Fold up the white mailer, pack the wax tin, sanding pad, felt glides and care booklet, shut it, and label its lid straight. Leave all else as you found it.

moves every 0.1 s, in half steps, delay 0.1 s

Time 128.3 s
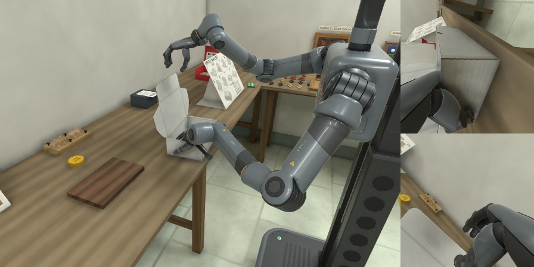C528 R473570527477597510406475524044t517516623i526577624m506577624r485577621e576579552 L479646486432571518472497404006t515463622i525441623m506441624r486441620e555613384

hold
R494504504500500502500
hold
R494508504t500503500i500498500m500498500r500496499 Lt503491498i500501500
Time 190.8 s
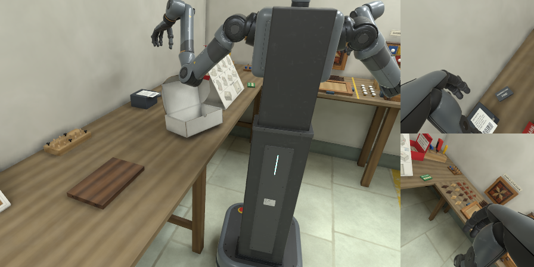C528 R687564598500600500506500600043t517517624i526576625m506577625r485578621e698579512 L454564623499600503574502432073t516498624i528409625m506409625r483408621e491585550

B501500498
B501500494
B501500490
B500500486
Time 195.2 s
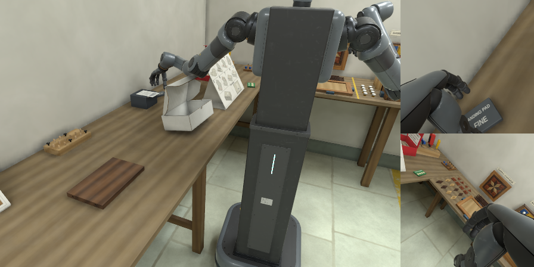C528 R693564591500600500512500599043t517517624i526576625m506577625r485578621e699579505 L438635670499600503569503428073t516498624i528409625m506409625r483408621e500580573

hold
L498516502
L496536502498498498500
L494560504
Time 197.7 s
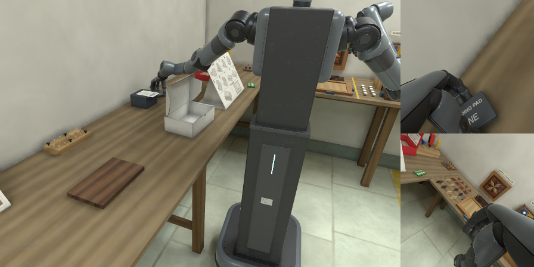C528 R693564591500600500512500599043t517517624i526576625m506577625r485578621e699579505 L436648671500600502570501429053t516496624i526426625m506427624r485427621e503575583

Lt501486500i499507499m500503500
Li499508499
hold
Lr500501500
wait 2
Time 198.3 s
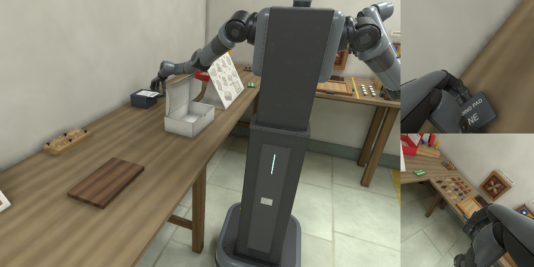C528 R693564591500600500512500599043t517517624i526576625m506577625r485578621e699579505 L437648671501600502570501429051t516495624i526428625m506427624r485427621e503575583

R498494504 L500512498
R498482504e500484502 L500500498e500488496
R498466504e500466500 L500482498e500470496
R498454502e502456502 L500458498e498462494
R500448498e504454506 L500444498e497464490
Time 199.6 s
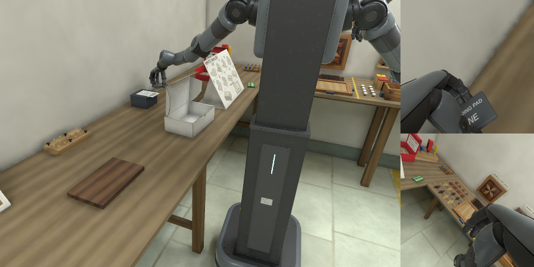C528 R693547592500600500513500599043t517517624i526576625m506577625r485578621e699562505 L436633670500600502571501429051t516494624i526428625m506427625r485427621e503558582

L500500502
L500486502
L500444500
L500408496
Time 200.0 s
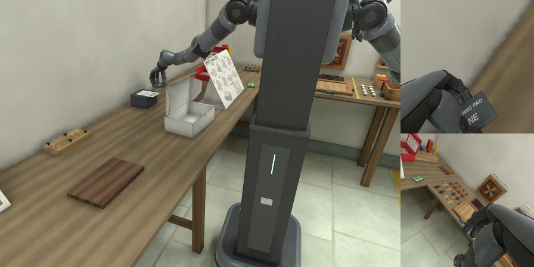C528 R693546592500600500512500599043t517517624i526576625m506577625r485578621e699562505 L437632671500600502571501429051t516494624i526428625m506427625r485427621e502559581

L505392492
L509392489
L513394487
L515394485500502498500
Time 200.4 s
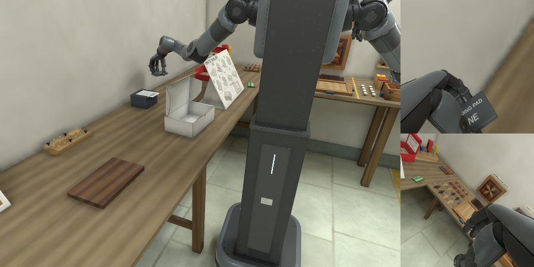C528 R693546591500600500512500599043t517517624i526576625m506577625r485578621e699562505 L437613670500600503571502429051t516494624i526428625m506427625r485427621e498563572

L519394483498506498500t502486499
L523396482498510500500
L526396480500512500500
L528396478500516500500
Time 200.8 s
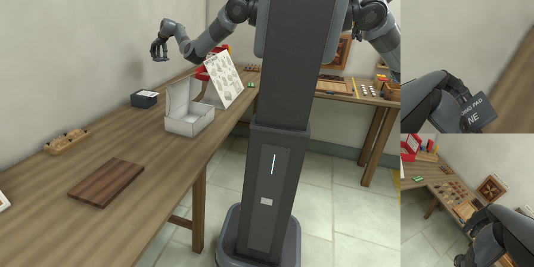C528 R693546592500600500512500599043t517517624i526576625m506577625r485578621e699562505 L442587666500600502568502426051t517494623i526427625m506427625r485427621e495563567

L532398476498518498500
L528412480498516498500
L515448489
hold
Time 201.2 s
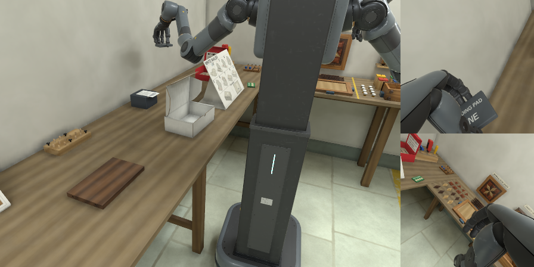C528 R693546591500600500512500599043t517517624i526576625m506577625r485578621e699562505 L448566661500600502558502419051t517494623i526427625m506427625r485427621e491561566

hold
hold
L500500500500502500500
R500500500 L500498498
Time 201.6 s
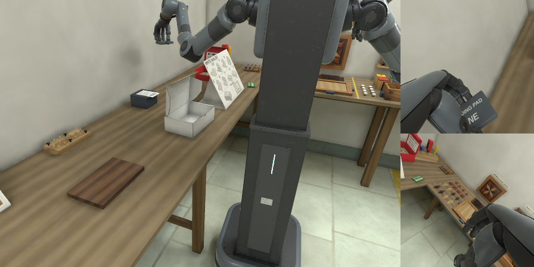C528 R693546592500600500512500599043t517517624i526576625m506577625r485578621e699562505 L449564660501600502558501418051t517494623i526427625m506427625r485427621e491560566

L498498498500500500500 B503500498
B510500494
B520500489
B530500484
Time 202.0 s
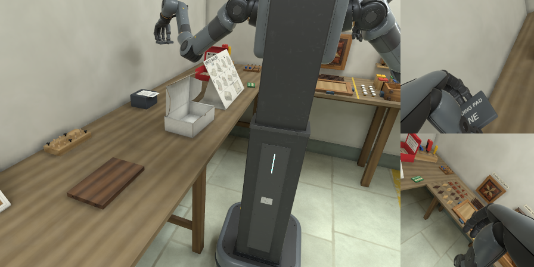C528 R693546592500600500513500599043t517517624i526576625m506577625r485578621e700562506 L449564661501600502557501418051t517494623i526427625m506427625r485427621e492560568

B539499480
R506504506 L508502508t500487500m500503499 B547499476
B553499474
B558499473
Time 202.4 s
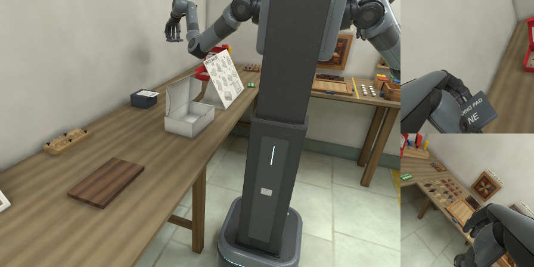C528 R705546601500600500519500598043t517517624i526576625m506577625r485578621e705562515 L465564685501600502552501414051t517494623i526427625m506427625r485427621e502560589

B563498469
B566498467
B568498467
L504500502 B568498469
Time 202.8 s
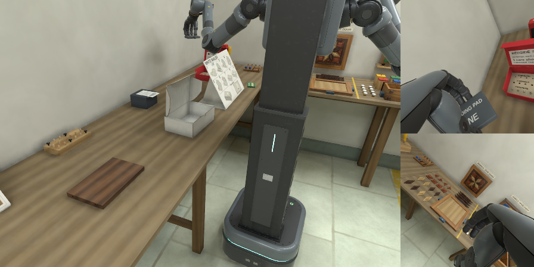C528 R723546615500600500528500596043t517517624i526576625m506577625r485578621e716562529 L493564721501600502544501410051t516494623i526428625m506427625r485427621e520560622

B567498468
B564498469
B560498471
B555498474
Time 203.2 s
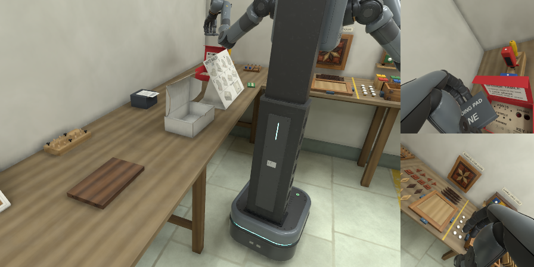C528 R745547629500600500537500593043t517517624i526576625m506577625r485578621e729562544 L526564757501600502535501406051t516494623i526428625m506427625r485427621e543560655

B549499477
L497498497 B542499481
B534499484
R495498497 L493498496 B525499488
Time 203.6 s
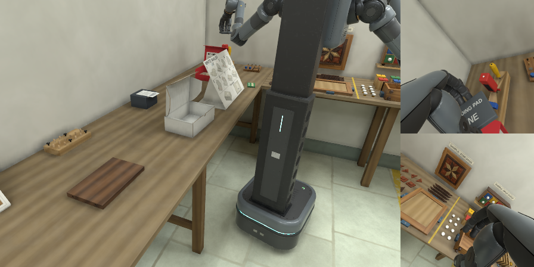C528 R760547637500600500543500590043t517517624i526576625m506577625r485578621e739562554 L550564779501600501528501404051t516494623i526428625m506427625r485427621e562560678

L494496493 B515500494
R495496495 B506500499
B501500503
B500500509
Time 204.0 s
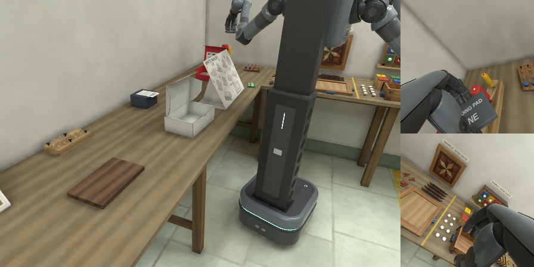C528 R768547641499600500546500589043t517517624i526576625m506577625r485578621e743562557 L562564789501600501525501403051t516494623i526428625m506427625r485427621e569560686

B500500516
B501500523
L501502502 B501500530
L498502500 B501500536
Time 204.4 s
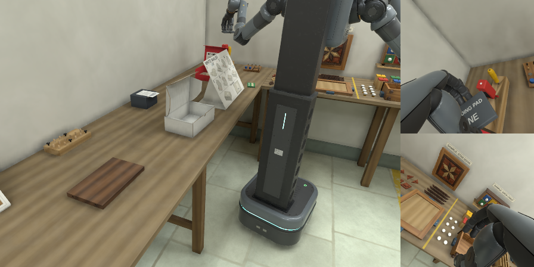C528 R765546645500600500542500591043t517517624i526576625m506577625r485578621e744562562 L553564785501600502529501404051t516494623i526428625m506427625r485427621e565560683

R498498500 L496500499 B501500542
B501500547
R498500500 L498498498 B501500552
B502500557
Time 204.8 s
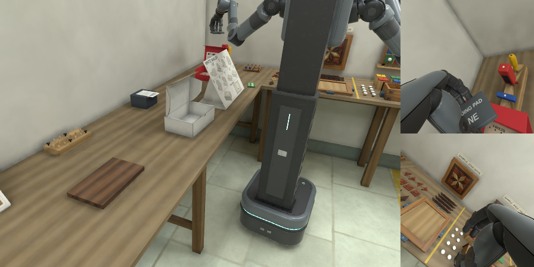C528 R758546662500600500531500595043t517517624i526576625m506577625r485578621e748562576 L530564774501600502541501409051t516494623i526428625m506427625r485427621e554560674

B502500562
B502500567
B502500571
R498498500 L498500498 B502500574
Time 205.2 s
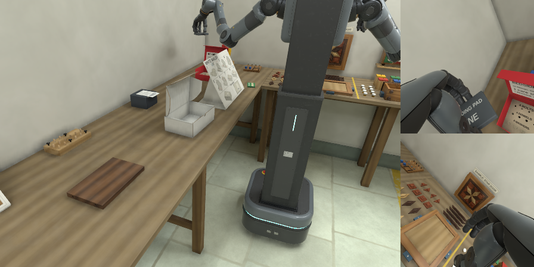C528 R743547684500600500512500599043t517517624i526576625m506577625r485578621e750562597 L499564752501600502557501418051t516494623i526428625m506427625r485427621e541560658

L498500498 B502500577
B502500580
B502500582
B502500584
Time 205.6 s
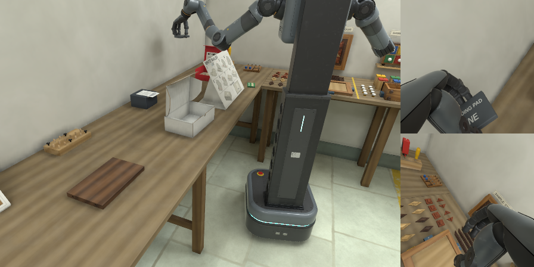C528 R720546707500600500489500599043t517517624i526576625m506577625r485578621e746562624 L467564716500600502574501433051t516494623i526428625m506427625r485427621e530560635

B503500585
B503500585
B502500585
B502500585
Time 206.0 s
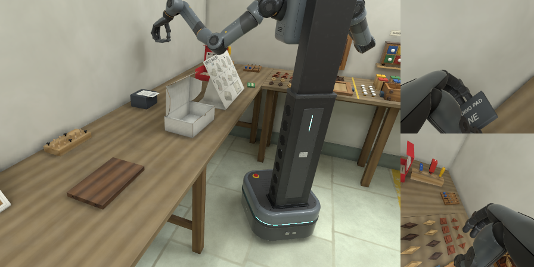C528 R693546723500600500468500595043t517517624i526576625m506577625r485578621e735562652 L444564676500600502587501451051t516494623i526428625m506427625r485427621e523560607

B503500584
B503500582
L500500500 B502500580
B502500577
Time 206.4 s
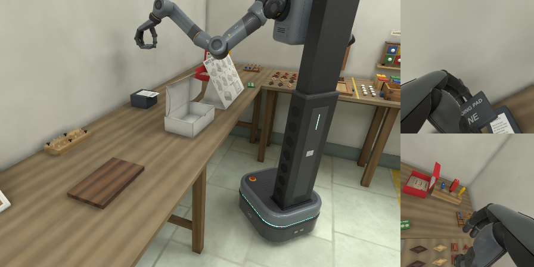C528 R654546735500600500442500582043t517517624i526576625m506577625r485578621e718562676 L429564620499600502598501478051t516494623i526428625m506427625r485427621e524560579

B502500573
Lt502486500 B502500570
B502500566
B502500561
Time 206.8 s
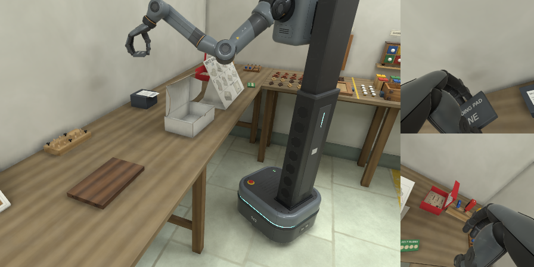C528 R623546736500600500425500567043t517517624i526576625m506577625r485578621e698562693 L428564573499600502600501500051t516494623i526428625m506427625r485427621e530560555

B502500556
L501498502 B501500551
R503500501 L501498502 B501500545
L501498502 B501500539
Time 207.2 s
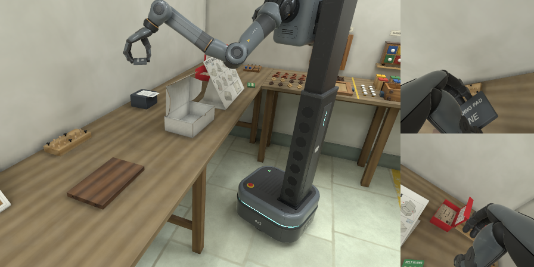C528 R598546733500600500415500552043t517517624i526576625m506577625r485578621e680562703 L436564538499600502598501518051t517494623i526427625m506427625r485427621e539560538

B501500533
B501500528
R502500501 L501500502 B501500521
B501500514
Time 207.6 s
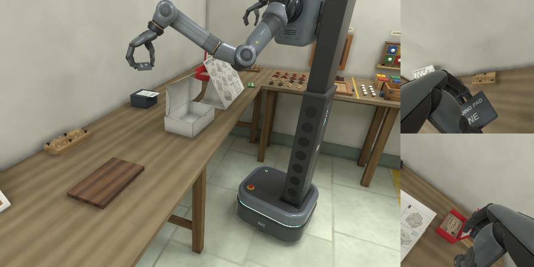C528 R584546728500600500410500543043t517517624i526576625m506577625r485578621e668562707 L443564517498600502596501528051t517494623i526427625m506427625r485427621e545560528

L499500504 B500500507
hold
hold
R502500500 Lt500486500
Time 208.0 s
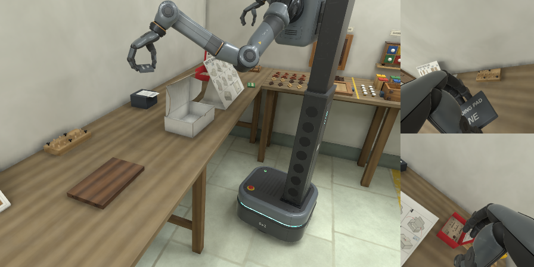C528 R581546727500600500409500540043t517517624i526576625m506577625r485578621e665562708 L445564513498600501595501531051t517494623i526427625m506427625r485427621e547560526

hold
R500500500
hold
hold
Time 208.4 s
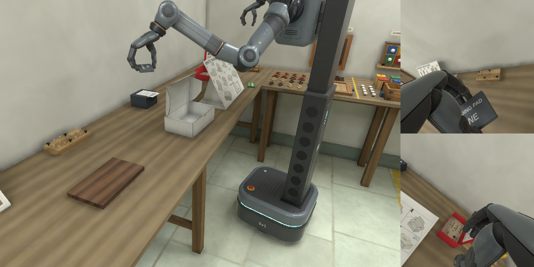C528 R581546727500600500409500541043t517517624i526576625m506577625r485578621e665562708 L445564513498600501595501531051t516494624i526428625m506427625r485427621e547560526

L542522503500510500500
L581544504500522500500
L597552503500526500500
L597550505500526502500
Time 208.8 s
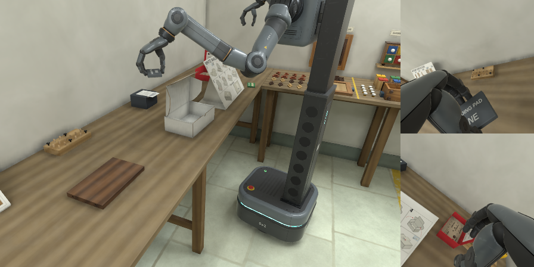C528 R581546727500600500409500541043t517517624i526576625m506577625r485578621e665562708 L455570514498600501598502521051t516494624i526428625m506427625r485427621e555565525

L593554512500526500500
L587556521500526498500
L579558531500526500500
L575558541502526500500
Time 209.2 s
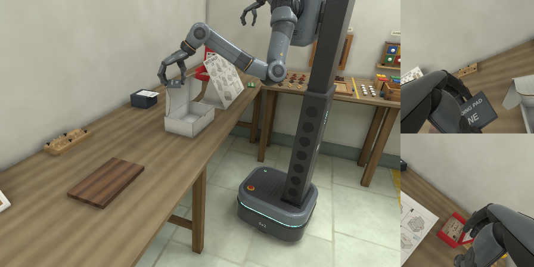C528 R581546727500600500409500541043t517517624i526576625m506577625r485578621e665562708 L475582517497600501600503502051t516494624i526428625m506427625r485427621e577574525

L569558552502528498500
L565558559500528498500
L558558567500526500500
L553556572502524500500e568496509
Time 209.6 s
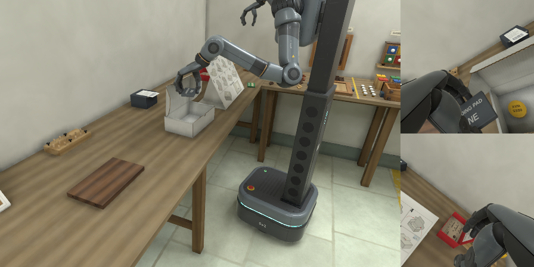C528 R581546727500600500409500541043t517517624i526576625m506577625r485578621e665562708 L488593527498600501599502483051t516494624i526428625m506427625r485427621e595578529

L548554577502524498500e559484491
L541552581502522498500e548476477
L531550585502520500500e530486489
L523546591500518500500e515494495
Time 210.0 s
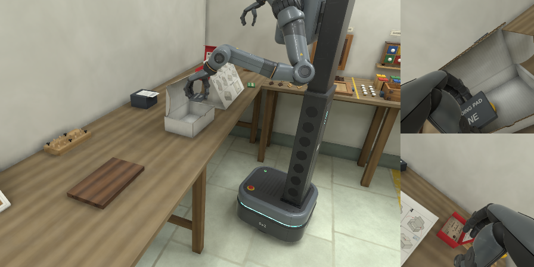C528 R581546727500600500409500541043t517517624i526576625m506577625r485578621e665562708 L499607547499600502593502464051t516494624i526428625m506427625r485427621e608575529

L516544597500518500500e501498496
L514540591502516500500e495504507
L509524557
L502506520500502500500
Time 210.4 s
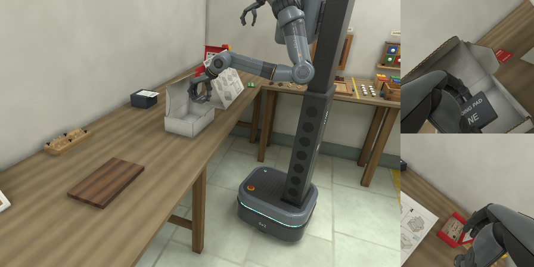C528 R581546727500600500409500541043t517517624i526576625m506577625r485578621e665562708 L503616566499600503589502453051t516494624i526428625m506427625r485427621e609575529

hold
hold
L500500498
hold
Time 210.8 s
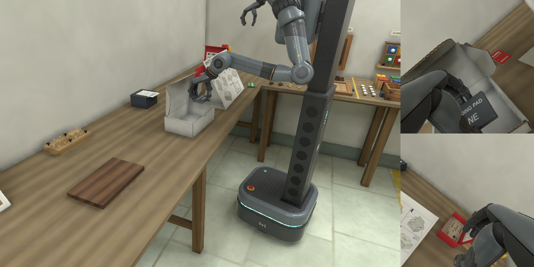C528 R581546727500600500409500541043t517517624i526576625m506577625r485578621e665562708 L503616567499600502588502453051t516494624i526428625m506427625r485427621e609575530

hold
L500502498
hold
hold
hold
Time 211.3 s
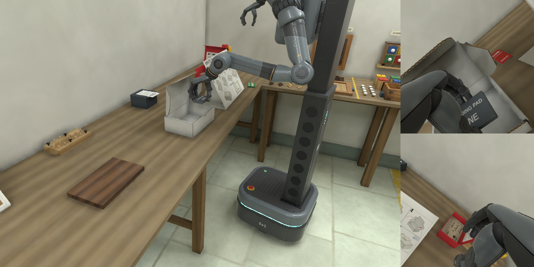C528 R581546727500600500409500541043t517517624i526576625m506577625r485578621e665562708 L503616567499600502588502453051t516494624i526428625m506427625r485427621e609575530

L481534515
L465570526
L468586523
L482586512e479508509
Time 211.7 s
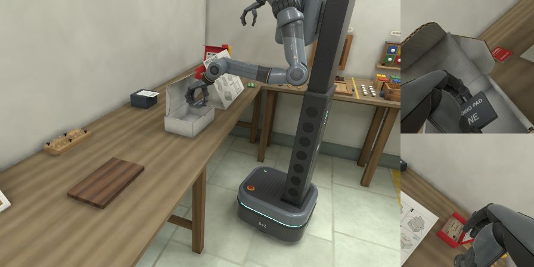C528 R581546727500600500409500541043t517517624i526576625m506577625r485578621e665562708 L499624570499600502588502453051t516494624i526428625m506427625r485427621e605578533

L493580506e482500492
L496570501
L498552500
L500538502
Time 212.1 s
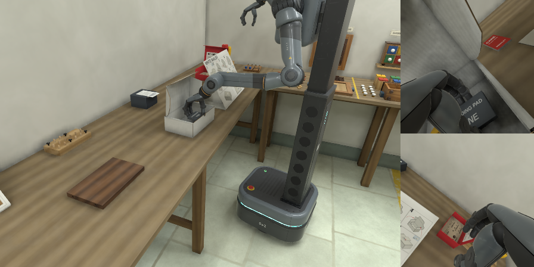C528 R581546727500600500409500541043t517517624i526576625m506577625r485578621e665562708 L496641571499600502588502453051t516494624i526428625m506427625r485427621e601579533

L500520502
hold
hold
Lt502486500i500509498m500502500
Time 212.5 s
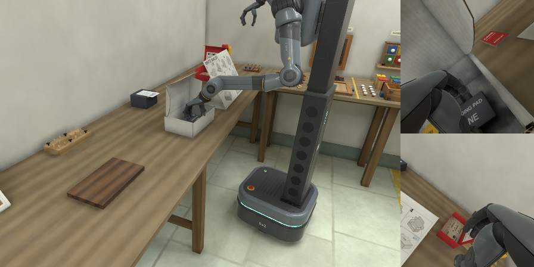C528 R581546727500600500409500541043t517517624i526576625m506577625r485578621e665562708 L496646572499600502589502454051t516494624i526428625m506427625r485427621e600580535

hold
hold
Lt501493500i500504499m500501500r500501500
Lt499500500i500500501m500500499r500499500
Lt499501500i500499500m500499500
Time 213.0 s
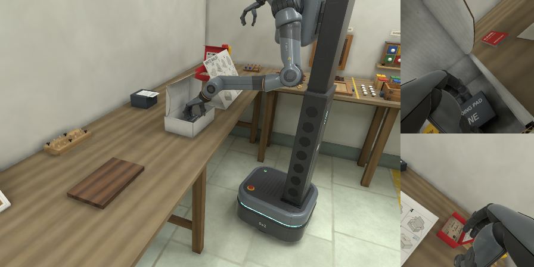C528 R581546727500600500409500541043t517517624i526576625m506577625r485578621e665562708 L496646572499600502589502454051t517494624i526427625m506427625r485427621e600579535

Lt499502500i500499500m500498500r500498500
Lt500502500i500498499m500498500r500497500
Lt500503500i500497500m500497500r500497500
Lt501506500i501488500m500488500r499488500
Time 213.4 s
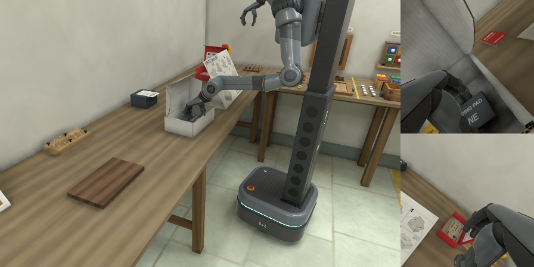C528 R581546727500600500409500541043t517517624i526576625m506577625r485578621e665562708 L496646572499600502589502454055t516497624i526426625m506425625r485425621e600579535

Lt501504500i501486500m500487500r499487500
Lt501501500
Lt500497500
Lt500495500i500499500
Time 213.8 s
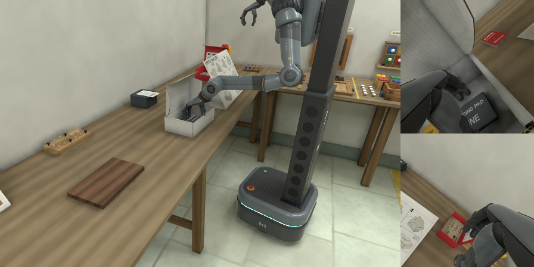C528 R581546727500600500409500541043t517517624i526576625m506577625r485578621e665562708 L496646572499600502589502454073t517501624i527412625m506412625r484412621e600579535

Lt500495500
hold
hold
L500488500
L500468500
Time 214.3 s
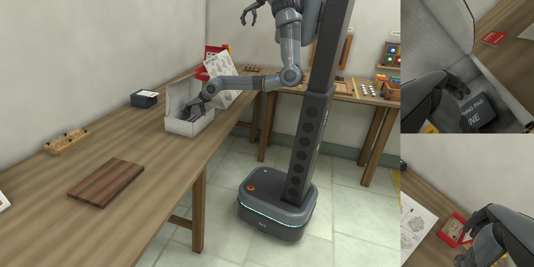C528 R581546727500600500409500541043t517517624i526576625m506577625r485578621e665562708 L496646572499600502589502454068t517496624i527411625m506411625r484411621e600579535

L500446498
L498424500
L500432500
L500466500
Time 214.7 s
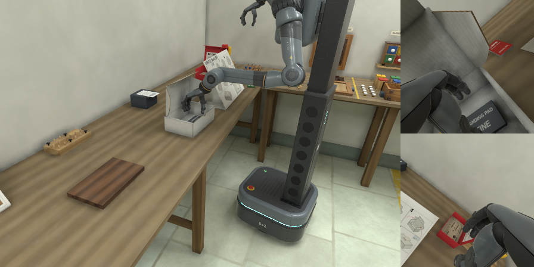C528 R581546727500600500409500541043t517517624i526576625m506577625r485578621e665562708 L495633572499600502589502454068t517496624i527411625m506411625r484411621e601578532

hold
hold
hold
L505470493t500495500i500504500m500505500r500505500
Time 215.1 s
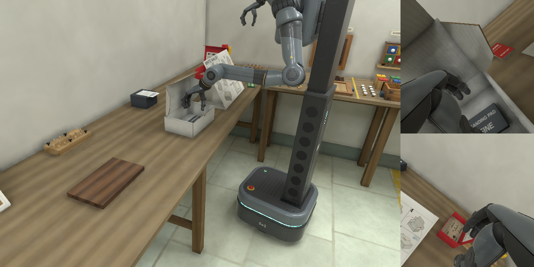C528 R581546727500600500409500541043t517517624i526576625m506577625r485578621e665562708 L495631572499600502589502454068t517496624i527411625m506411625r484411621e601578531

L512442481
L529456457t500495500m500505500r500505500
L543486437498500498500t500496500i500504500m500505500r500505500
L544506433t500496500i500504500m500505500r500505500
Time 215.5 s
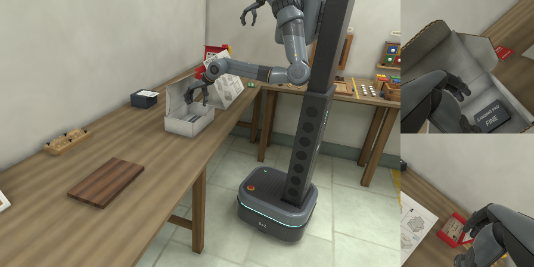C528 R581546727500600500409500541043t517517624i526576625m506577625r485578621e665562708 L500623565499600502589502453059t517491624i527415625m506416625r484416621e605575527

L538518440498500498500t500496500i500504500m500505500r500505500
L528532459498500498500t500496500i500504500m500505500r500505500
L517546476t500496500i500505500m500505500r500505500
L508556490t500496500i500505500m500505500r500505500
